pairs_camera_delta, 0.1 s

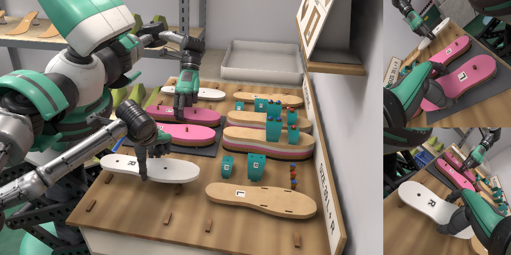R -107 97 846, 0 86 51, 20 -50 84, 69, tips 15 5 124, 24 87 125, 6 90 125, -10 42 57, -22 41 52. L -30 -58 1122, 0 85 52, 21 -51 83, 73, tips 15 -2 124, 24 -89 125, 7 -92 125, -10 -43 56, -22 -41 51. Base. Camera 581, 0 -86 -51

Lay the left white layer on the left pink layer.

R: position x=+8 y=-28 z=+18 rotation rx=+0.1 ry=+0.4 rz=+0.3 grip=-15 thumb thumb_x=+0 thumb_y=+30 thumb_z=-3 index index_x=-1 index_y=-15 index_z=-1 middle middle_x=-1 middle_y=-17 middle_z=-2 ring ring_x=-1 ring_y=+0 ring_z=+0 little little_x=+0 little_y=+0 little_z=+0 | L: position x=+1 y=-17 z=-2 grip=+10 thumb thumb_x=+0 thumb_y=+6 thumb_z=+0 index index_x=+0 index_y=-7 index_z=+0 middle middle_x=+0 middle_y=-6 middle_z=+0 ring ring_x=+0 ring_y=+0 ring_z=+2 little little_x=+1 little_y=+1 little_z=+2 | base forward=+0 left=+0 turn_left=+0.0
